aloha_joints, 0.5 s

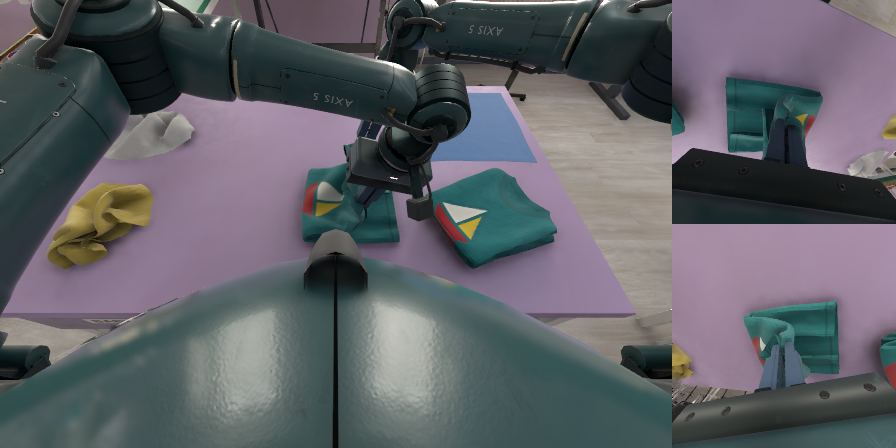R joints 94 21 -104 71 -65 72 45, 526 -52 934, -13 29 -95, -2 -96 -29, 6. L joints 94 -4 -101 90 -92 96 -87, 390 -47 934, 13 29 -95, -1 96 29, 2. Torso joints 395. Base. Head 0 57. Camera 99 0 1310, 54 0 -84, 0 -100 0
[1.643, -0.067, -1.765, 1.569, -1.613, 1.671, -1.522, 0.02, 1.637, 0.366, -1.815, 1.244, -1.132, 1.263, 0.785, 0.05, 0.395, 0.000, 0.000, 0.000, -0.001, 1.000]

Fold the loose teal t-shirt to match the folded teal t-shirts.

[1.583, -0.264, -1.850, 1.327, -1.621, 1.725, -1.560, 0.02, 1.538, 0.488, -1.780, 1.279, -1.114, 1.163, 0.660, 0.04, 0.395, 0.000, 0.000, 0.000, -0.001, 0.999]
